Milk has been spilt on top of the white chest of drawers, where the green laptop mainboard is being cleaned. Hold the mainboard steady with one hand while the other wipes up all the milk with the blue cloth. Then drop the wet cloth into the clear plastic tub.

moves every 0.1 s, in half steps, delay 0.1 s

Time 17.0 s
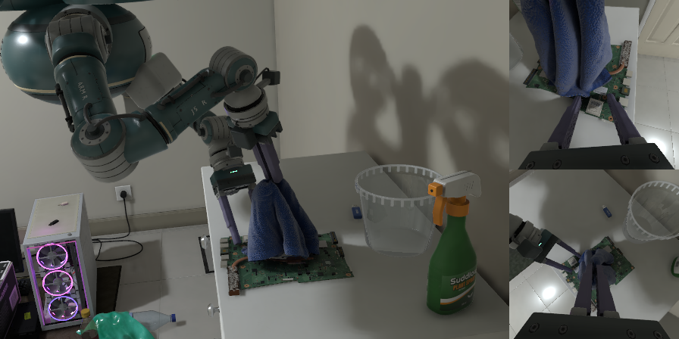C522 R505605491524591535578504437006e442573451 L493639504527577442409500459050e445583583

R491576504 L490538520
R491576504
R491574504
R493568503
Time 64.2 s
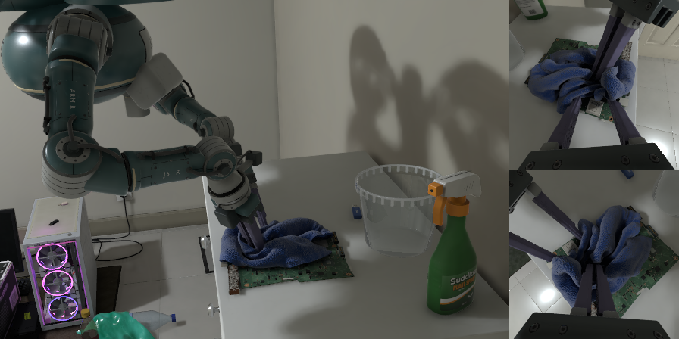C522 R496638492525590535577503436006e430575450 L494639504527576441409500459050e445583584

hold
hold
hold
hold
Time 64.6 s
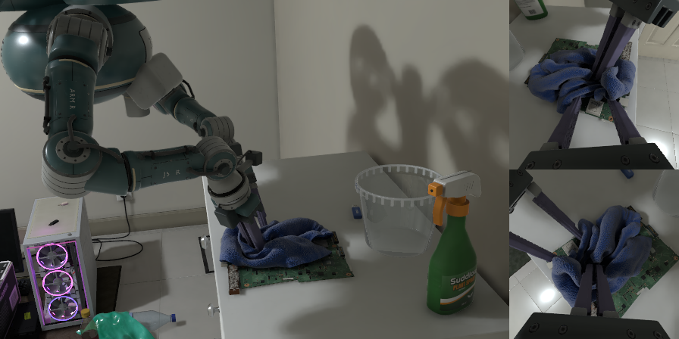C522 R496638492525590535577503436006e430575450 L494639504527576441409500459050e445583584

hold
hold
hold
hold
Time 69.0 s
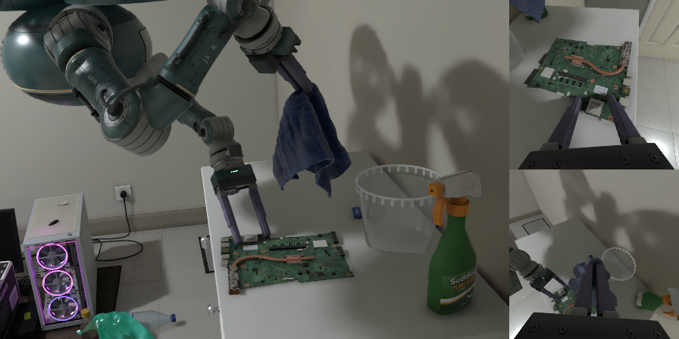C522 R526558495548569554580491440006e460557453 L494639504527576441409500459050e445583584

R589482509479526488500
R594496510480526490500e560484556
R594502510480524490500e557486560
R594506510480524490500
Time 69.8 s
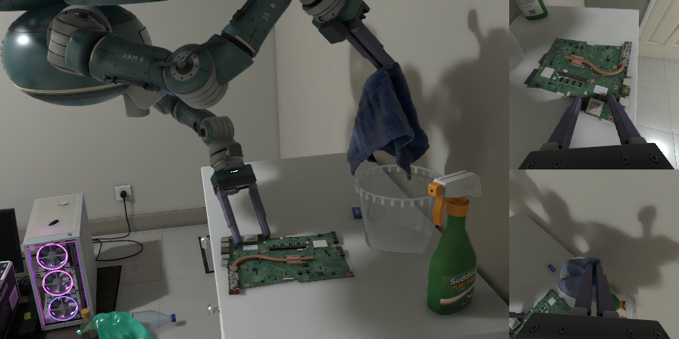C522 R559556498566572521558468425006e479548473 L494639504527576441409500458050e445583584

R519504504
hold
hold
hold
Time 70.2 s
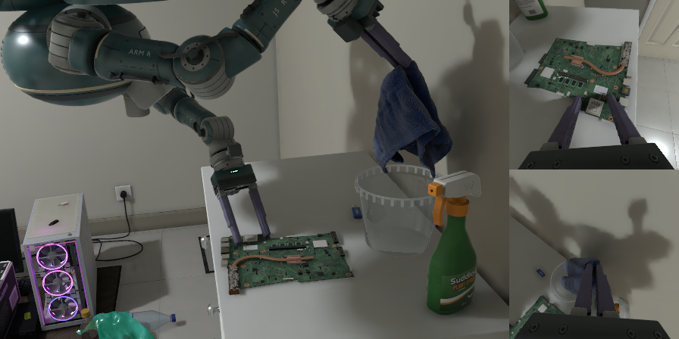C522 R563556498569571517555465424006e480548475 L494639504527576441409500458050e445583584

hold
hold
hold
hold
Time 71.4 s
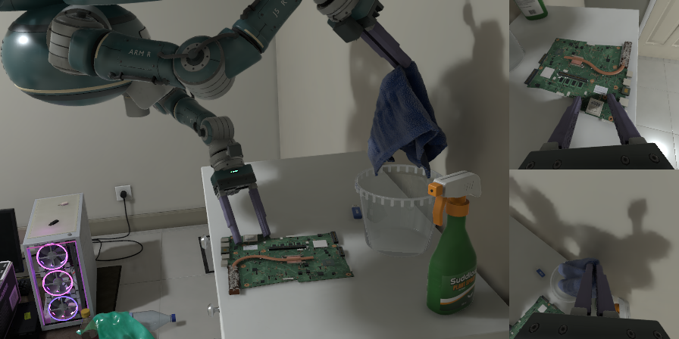C522 R563556498569571517555465424006e480548475 L494639504527576441409500458050e445583584

hold
hold
hold
hold
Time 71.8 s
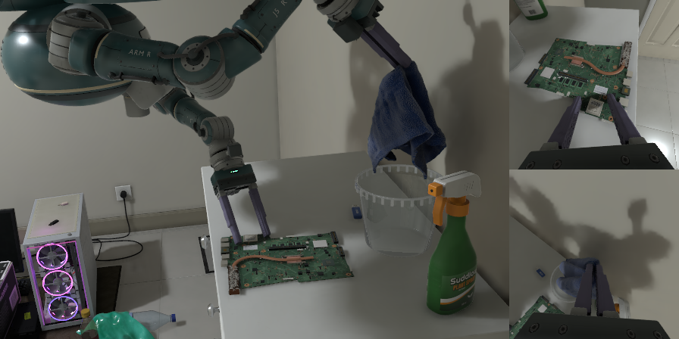C522 R563556498569571517555465424006e480548475 L494639504527576441409500458050e445583584

hold
hold
hold
hold
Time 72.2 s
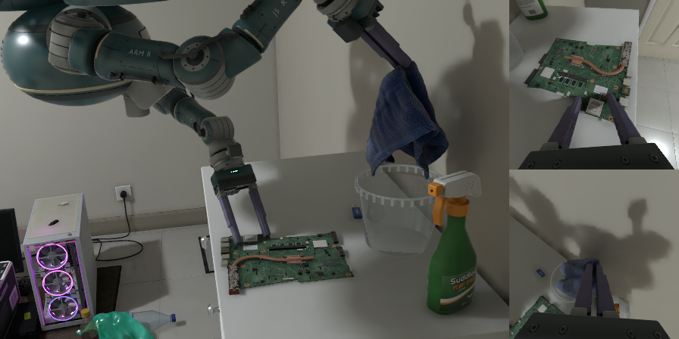C522 R563556498569571517555465424006e480548475 L494639504527576441409500458050e445583584

hold
hold
hold
hold
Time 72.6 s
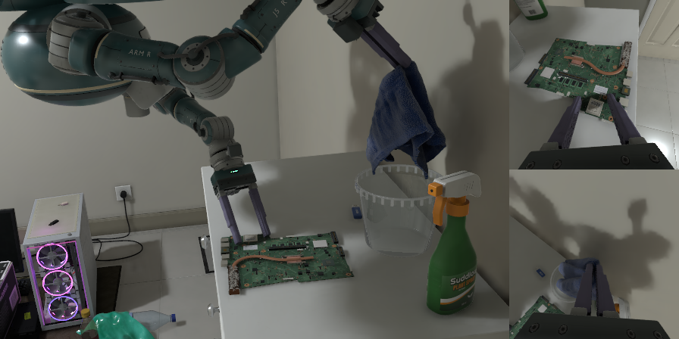C522 R563556498569571517555465424006e480548475 L494639504527576441409500458050e445583584

hold
hold
hold
hold
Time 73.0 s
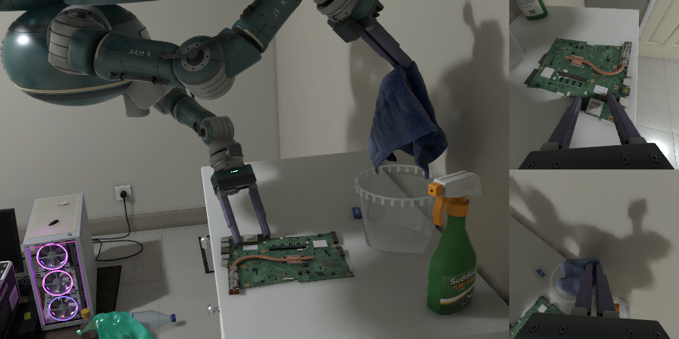C522 R563556498569571517555465424006e480548475 L494639504527576441409500458050e445583584

hold
hold
hold
hold
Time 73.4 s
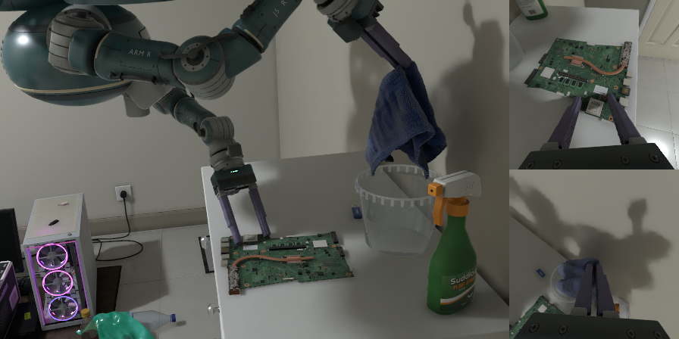C522 R563556498569571517555465424006e480548475 L494639504527576441409500458050e445583584

hold
hold
hold
hold
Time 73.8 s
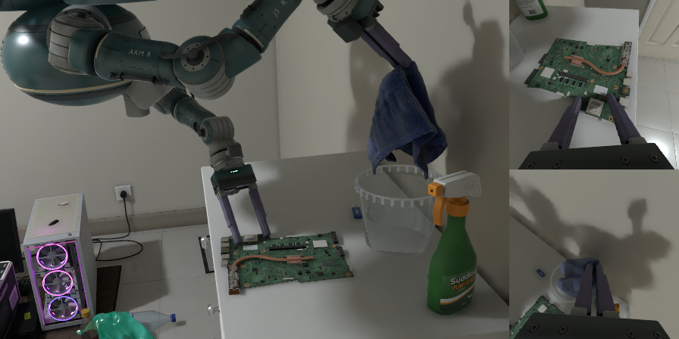C522 R563556498569571517555465424006e480548475 L494639504527576441409500458050e445583584

hold
hold
hold
hold
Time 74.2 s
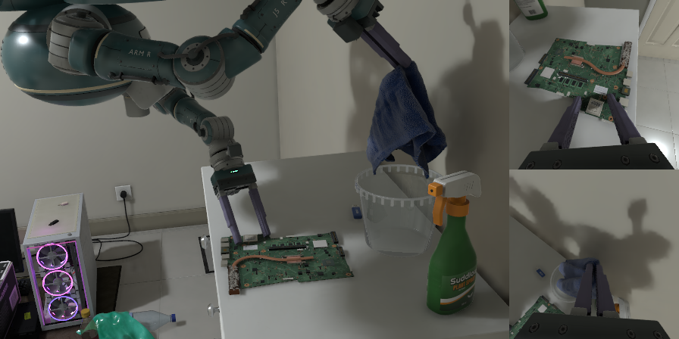C522 R563556498569571517555465424006e480548475 L494639504527576441409500458050e445583584

hold
hold
hold
hold
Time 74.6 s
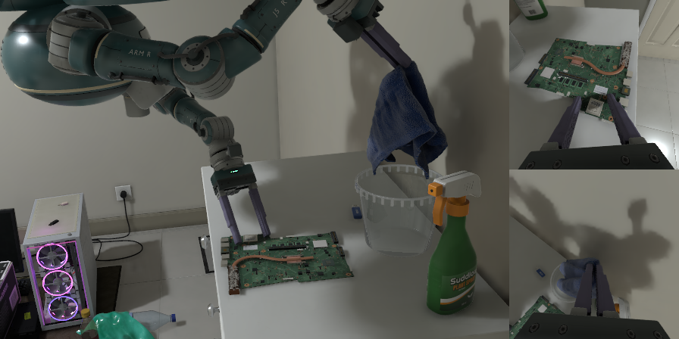C522 R563556498569571517555465424006e480548475 L494639504527576441409500458050e445583584

hold
hold
hold
hold
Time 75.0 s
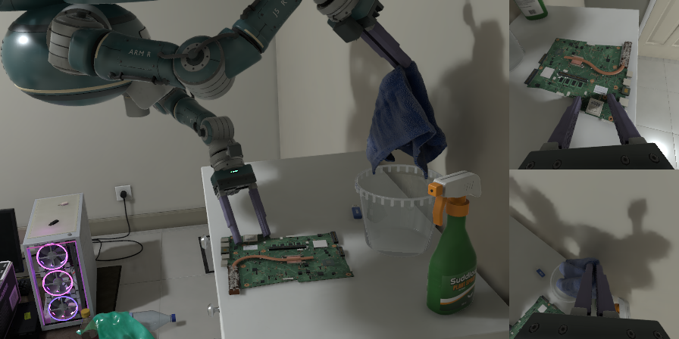C522 R563556498569571517555465424006e480548475 L494639504527576441409500458050e445583584

hold
hold
R478504500502496502500
R457504498507492503500
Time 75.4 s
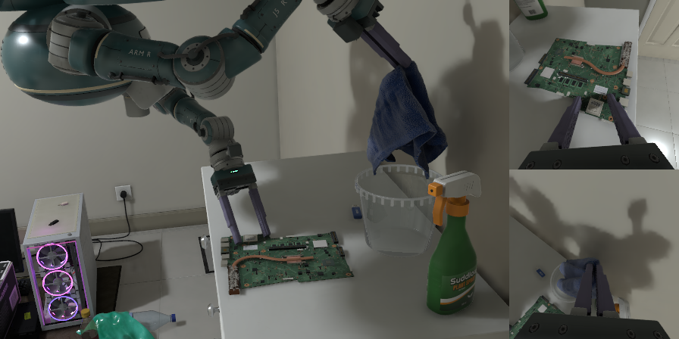C522 R563556499569571517555465424006e479548474 L494639504527576441409500458050e445583584

R428504496513484506500
R405504494520478508500
R389504493523474512500
R380506493523470514500e440524432
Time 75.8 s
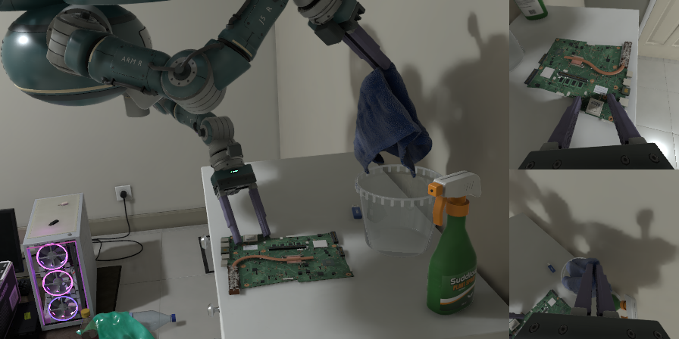C522 R549556497564570531564473428006e472554464 L494639504527576441409500458050e445583584

R383514496525468513500
R385524498525470513500
R396548500516478517500
R406572500506486519500
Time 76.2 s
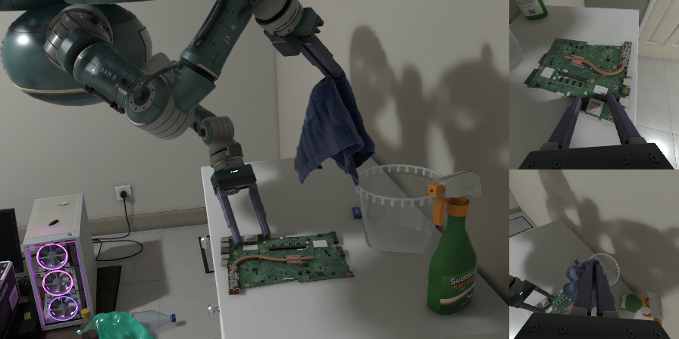C522 R525560496550569553579490439006e459560453 L494639504527576441409500459050e445583584

R425598504496494521500
R442614505490500522500
R455622509486504521500e463548507
R461622508486504521500
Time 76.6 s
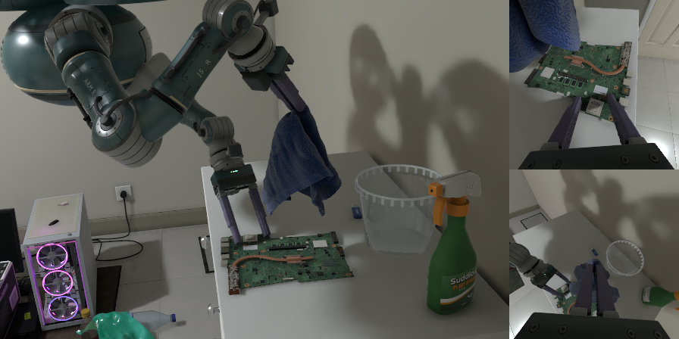C522 R515577497541576551580497440006e449568451 L494639504527576441409500459050e445583584

R465620509487504519500
R473614505489504516500
R480606504489504514500
R488600502491504514500
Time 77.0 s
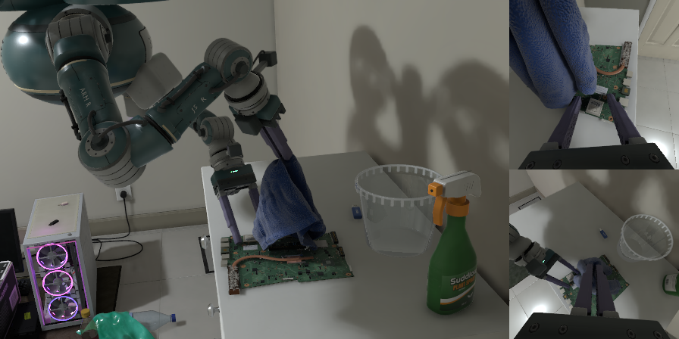C522 R510599498533584543579501438006e444575454 L494639504527576441409500459050e445583584

R494596501492502512500
R496594501492502510500
R496592501492504510500
R494588503494504509500
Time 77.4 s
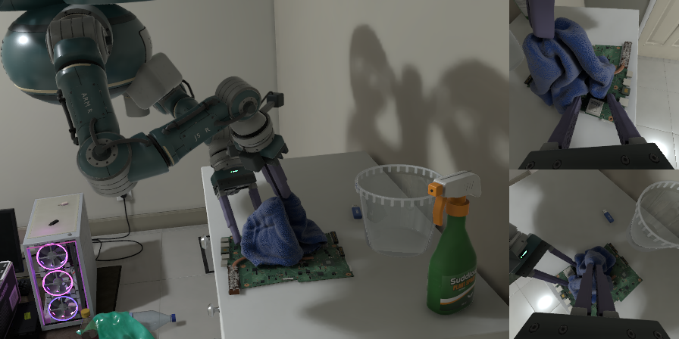C522 R509619498527589537577503437006e442580457 L494639504527576441409500459050e445583584

R494572503495502507500
R494556501
R496544501
R496542501
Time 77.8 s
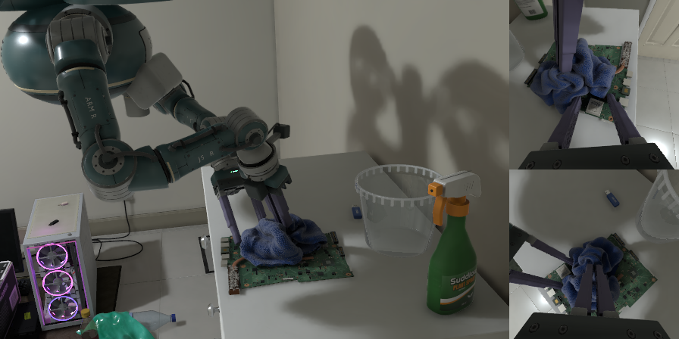C522 R509630498525590535577504436006e442583460 L494639504527576441409500459050e445583584

R494540501
R492540502
R492534500
R490530500
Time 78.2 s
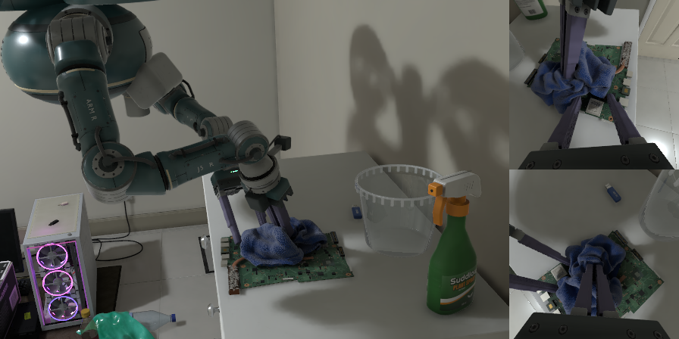C522 R510634498525590536577504436006e441584461 L494639504527576441409500459050e445583584

hold
hold
hold
hold
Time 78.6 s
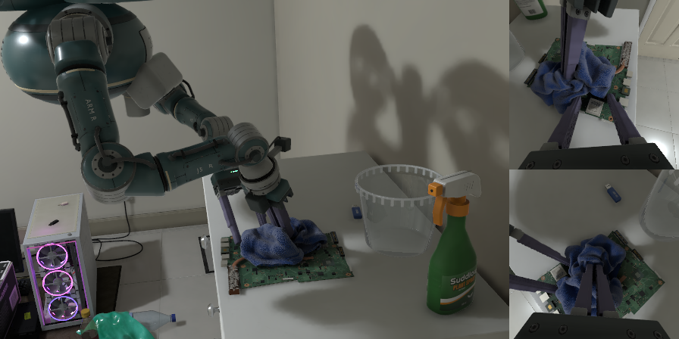C522 R510634498525590536577504436006e441584461 L494639504527576441409500459050e445583584

hold
hold
R492528502
R498528502
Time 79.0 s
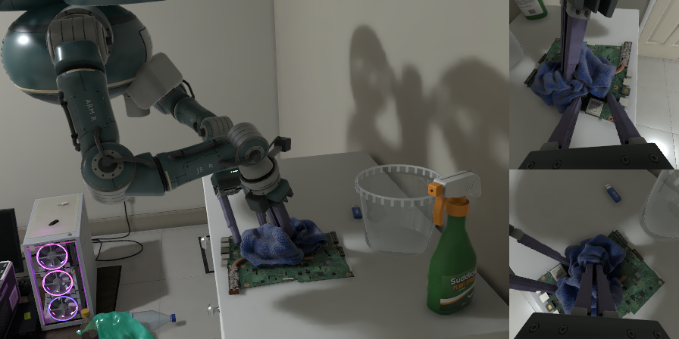C522 R510634498525590536577504436006e441584461 L494639504527576441409500459050e445583584

R505526503
R508526498
R505526493496502503500
R499526496
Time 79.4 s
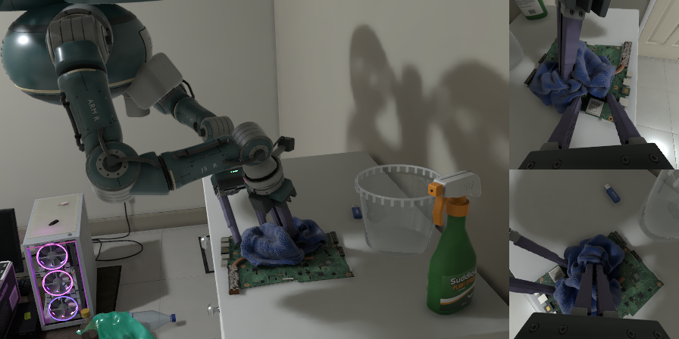C522 R512634498524590536577505436006e443584462 L494639504527576441409500459050e445583584

R495524505
R498524513
R505524517
R513524516
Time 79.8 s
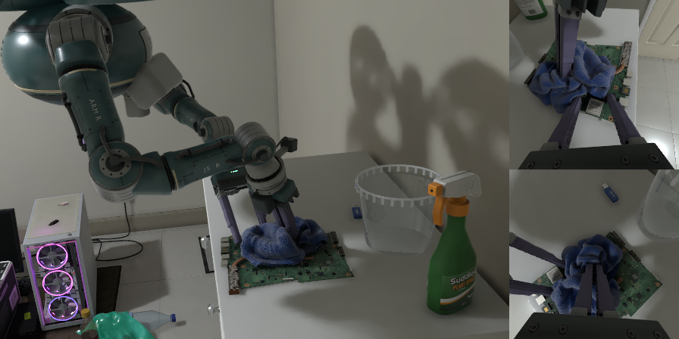C522 R513634498524590535577505436006e444584463 L494639504527576441409500459050e445583584

R516524509
R514522499
R511524492
R502524489
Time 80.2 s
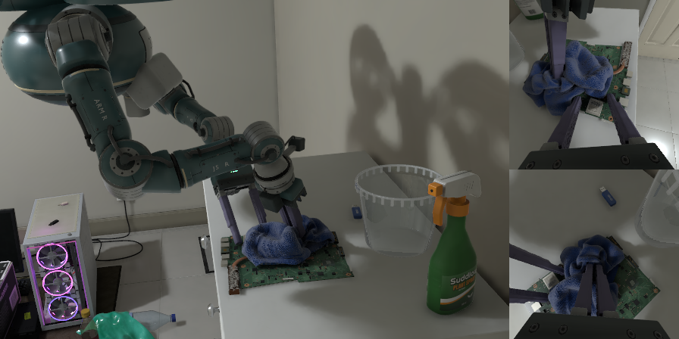C522 R516634499524590536577505436006e448584464 L494639504527576441409500459050e445583584

hold
R496524499
R501524506
R510524508
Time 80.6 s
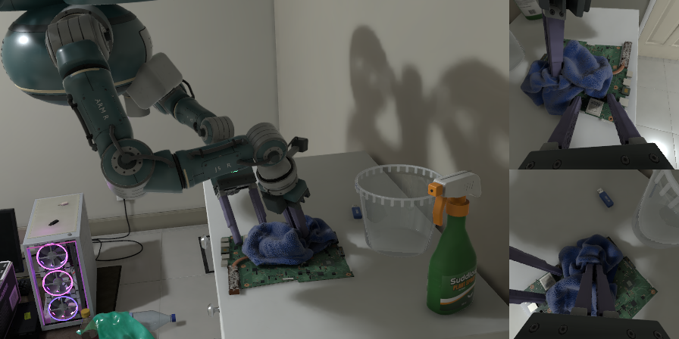C522 R517635499524590536577505436006e448584465 L494639504527576441409500459050e445583584

R516524507
R516524501
R513524493
R509524486
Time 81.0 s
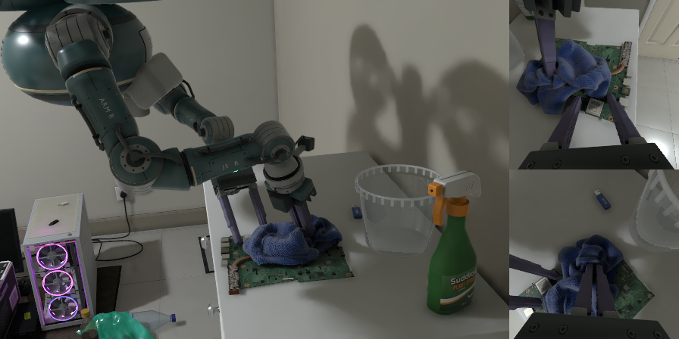C522 R520635499524590536577506436006e452583467 L494639504527576441409500459050e445583584

R500524482
R491524483
R483524487
R488524490
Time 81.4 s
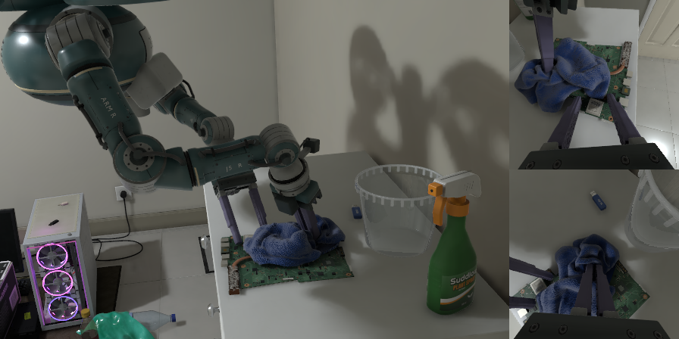C522 R522635498525589537577505436006e451583466 L494639504527576441409500459050e445583584

R496526489
R501524484
R503524475
R498524470
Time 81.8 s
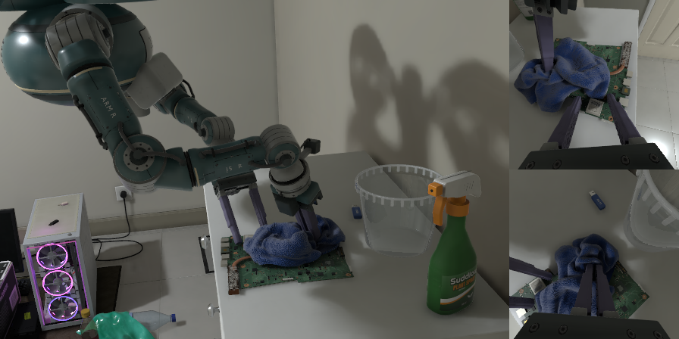C522 R523635497524590537577506436006e453583467 L494639504527576441409500459050e445583584

R490524469
R479524476
R470524481
R464524493
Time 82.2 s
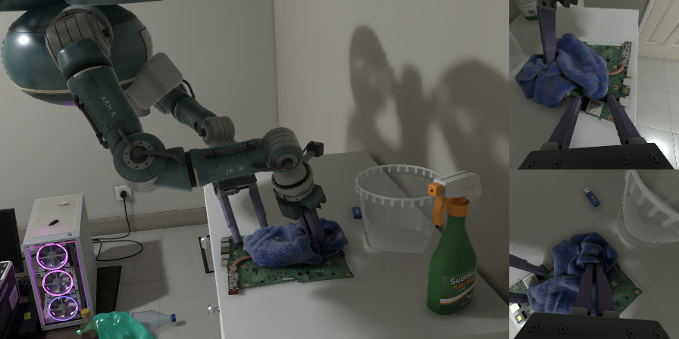C522 R523635493526589537577504436006e451582465 L494639504527576441409500459050e445583584

R462524501
R469526506
R479526506
R482526500
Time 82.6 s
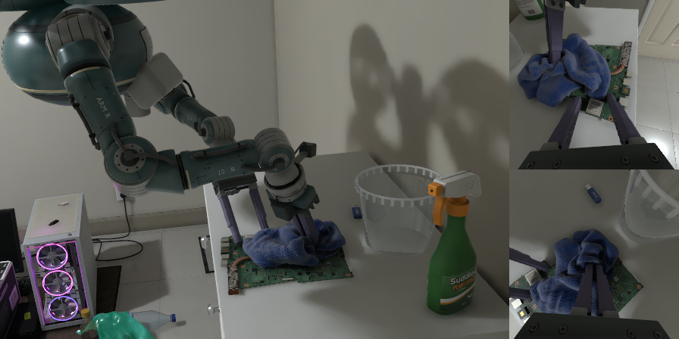C522 R521635492527590535576503435006e449583464 L494639504527576441409500459050e445583584

R478526492
R478526490
hold
hold
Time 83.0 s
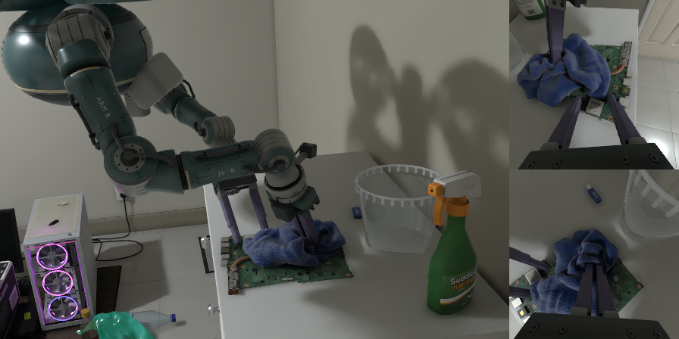C522 R521635492527589537576504436006e449583464 L494639504527576441409500459050e445583584

hold
hold
R478508494495498505500
R478486494496498503500
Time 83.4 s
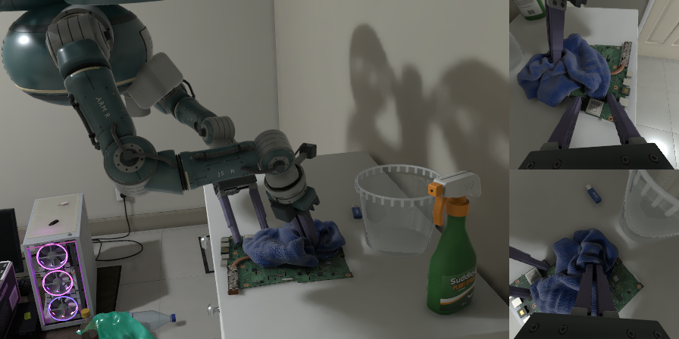C522 R521635492526589537577504436006e449583463 L494639504527576441409500459050e445583584

R481452496500498498500e491482475
R490418500505498495500e494474469
R496390501508498490500
R496382503510496490500
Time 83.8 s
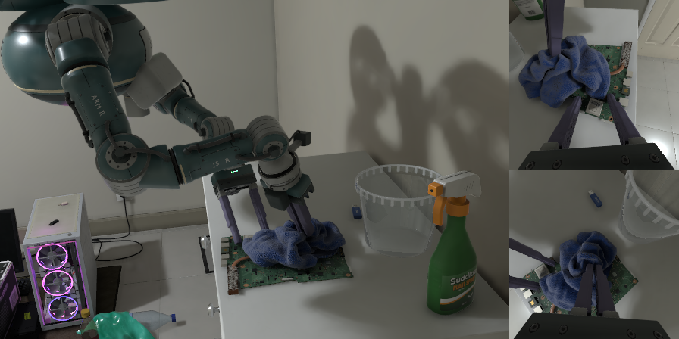C522 R519624491528588537577502437006e448579458 L494639504527576441409500459050e445583584

R496378503512496488500
R496378503512496488500
R498380502511496486500
R499380504513494485500
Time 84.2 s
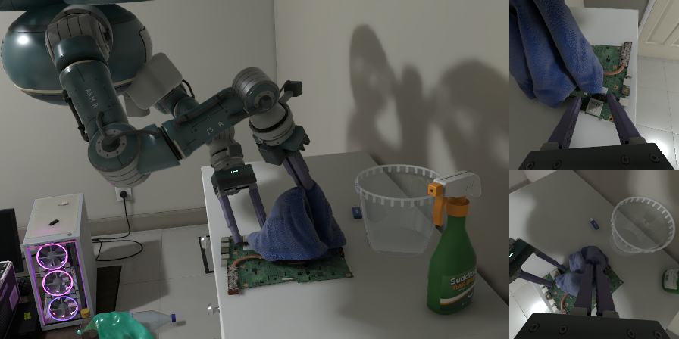C522 R519597491536582545579499438006e449572454 L494639504527576441409500459050e445583584

R499380504513494485500
R501380504513494485500
R505380503513496485500
R513384506513496483500
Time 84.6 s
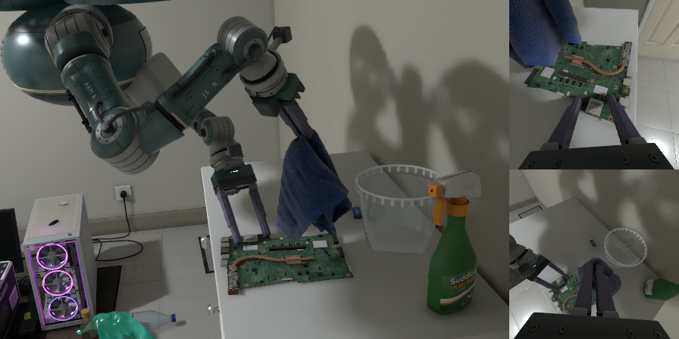C522 R520573491542574553581496441006e453565451 L494639504527576441409500459050e445583584

R533400510507502482500
R554422514499510484500
R574452516489518486500
R587474516483524485500
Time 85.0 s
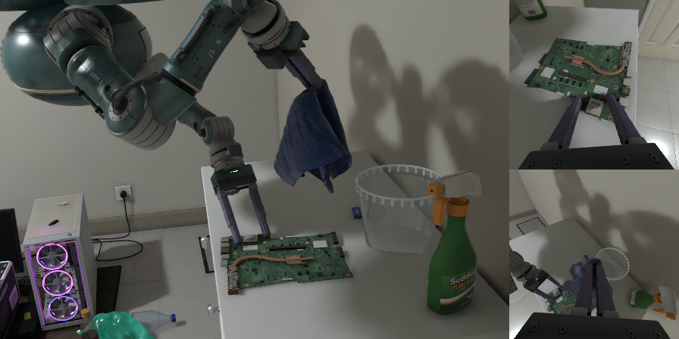C522 R527558493550569552578490438006e462556453 L494639504527576441409500459050e445583584

R593492518479528486500
R595500518479528488500
R596506520479528488500
R591506517479526488500
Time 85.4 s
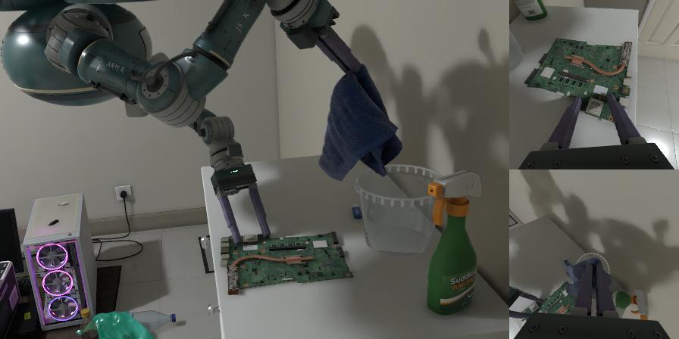C522 R545555496562571533566476429006e472552463 L494639504527576441409500459050e445583584

R572506514482522489500
R551504510488516492500
R528504507493508495500
hold
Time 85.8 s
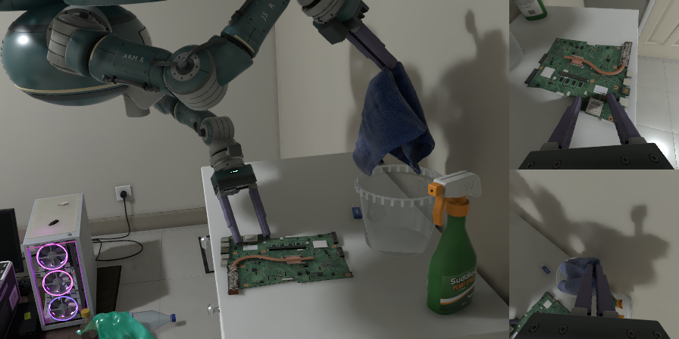C522 R559556498570570518555465424006e478550471 L494639504527576441409500459050e445583584

hold
hold
hold
hold
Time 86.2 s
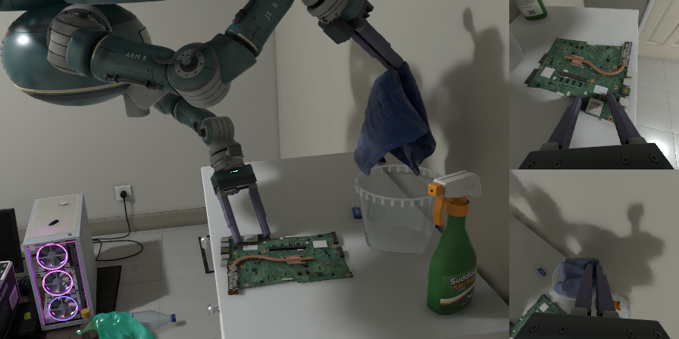C522 R559556498570569517554464424006e478550471 L494639504527576441409500459050e445583584

hold
hold
hold
hold
